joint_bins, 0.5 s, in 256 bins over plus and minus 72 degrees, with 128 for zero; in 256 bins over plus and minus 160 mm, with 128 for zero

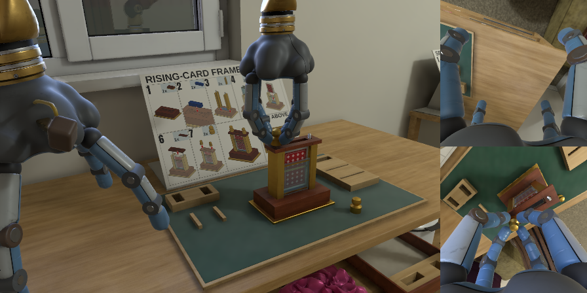R joints 47 82 -121 103 73 -63 -121, 615 -238 927, 0 0 -100, -100 -6 0, 24, tips 0 -22 179, 22 0 179, 1 22 179, -21 0 179. L joints 62 36 -98 111 40 -97 13, 547 143 906, 1 -10 -100, -83 56 -7, 195, tips 0 110 179, 110 0 179, 0 -110 179, -110 0 179. Torso joints 521. Base. Camera 154 155 1127, 81 -47 -35, -52 -85 -5

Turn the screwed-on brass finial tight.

128 128 128 128 128 128 127 3 128 132 127 124 128 128 127 124 128 131 128 128 128 128 128 128 128 128 128 255 128 128 128 128 128 128 128 128 128 128 128 128 128 128 128 128
